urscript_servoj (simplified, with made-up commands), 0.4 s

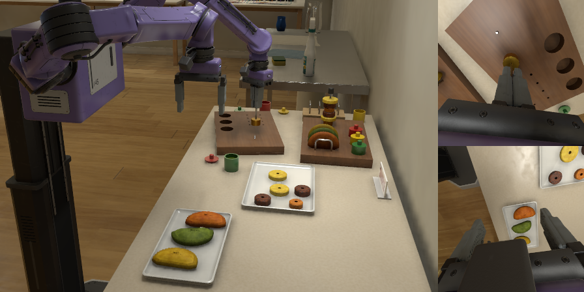R joints 127 45 66 112 -34 -101 2, 446 -154 262, 0 0 -100, 100 0 0, 94. L joints 133 -13 -20 92 46 -58 44, 542 303 134, -1 1 -100, -82 57 1, 5. Torso joints 811. Base. Camera 692 -1301 649, -16 91 -39, 98 17 1
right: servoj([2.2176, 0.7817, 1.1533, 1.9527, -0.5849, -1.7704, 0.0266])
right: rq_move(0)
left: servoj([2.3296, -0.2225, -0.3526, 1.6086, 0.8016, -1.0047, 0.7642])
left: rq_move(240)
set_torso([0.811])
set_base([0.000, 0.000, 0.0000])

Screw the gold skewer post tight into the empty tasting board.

right: servoj([2.2174, 0.7810, 1.1536, 1.9540, -0.5863, -1.7687, 0.0278])
left: servoj([2.3605, -0.2104, -0.1718, 1.6096, 0.6292, -0.9349, 0.9909])
left: rq_move(254)
